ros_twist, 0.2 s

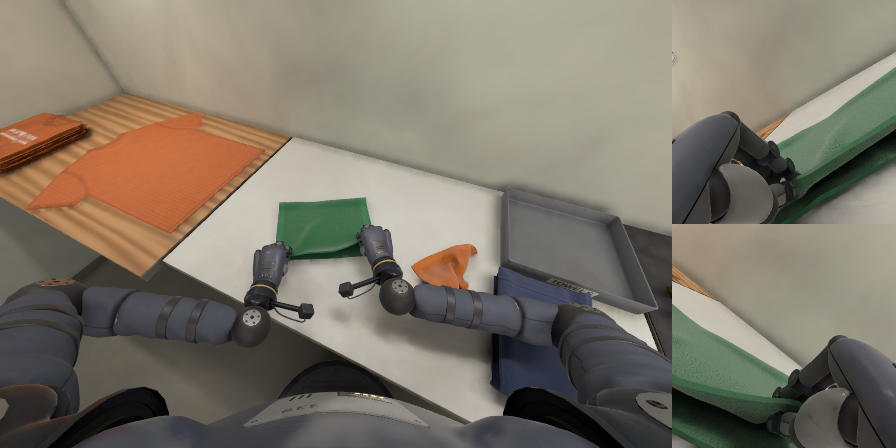R 494 -72 34, 63 15 -76, 76 9 64, 0, tips 14 40 125, 22 51 126, 5 51 127, -12 47 122, -28 49 110. L 442 135 29, 64 -6 -77, -77 -1 -64, 0, tips 15 -47 123, 22 -56 127, 5 -48 122, -12 -47 121, -28 -49 109. Base. Head 0 52. Camera 126 0 567, 62 0 -78, 0 -100 0

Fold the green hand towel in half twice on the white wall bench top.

right_twist: {linear: {x: -0.008, y: 0.000, z: -0.014}, angular: {x: 0.00, y: 0.00, z: 0.00}}
right_gripper: {position: 0.000}
right_thumb: {thumb_x: 0.000, thumb_y: 0.000, thumb_z: 0.000}
right_index: {index_x: 0.000, index_y: 0.000, index_z: 0.000}
right_middle: {middle_x: 0.000, middle_y: 0.000, middle_z: 0.000}
right_ring: {ring_x: 0.000, ring_y: 0.000, ring_z: 0.000}
right_little: {little_x: 0.000, little_y: 0.000, little_z: 0.000}
left_twist: {linear: {x: -0.011, y: 0.002, z: -0.009}, angular: {x: 0.00, y: 0.00, z: 0.00}}
left_gripper: {position: 0.000}
left_thumb: {thumb_x: 0.000, thumb_y: 0.000, thumb_z: 0.000}
left_index: {index_x: 0.000, index_y: 0.000, index_z: 0.000}
left_middle: {middle_x: 0.000, middle_y: 0.000, middle_z: 0.000}
left_ring: {ring_x: 0.000, ring_y: 0.000, ring_z: 0.000}
left_little: {little_x: 0.000, little_y: 0.000, little_z: 0.000}
cmd_vel: {linear: {x: 0.000, y: 0.000}, angular: {z: 0.00}}
head: {pan: 0.00, tilt: 0.00}
